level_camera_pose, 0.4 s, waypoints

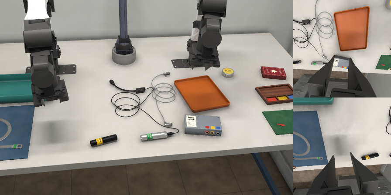R -267 706 875, 6 100 -2, 95 -5 31, 46. L 204 656 1023, -4 100 -3, 100 4 -3, 42. Camera 819, 2 61 79, 100 -4 0
R433677469506600498595495531046 L551664506496600497600504497042

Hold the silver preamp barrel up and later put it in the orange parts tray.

R455679465520598494572489569046 L547665500479596483590512457042
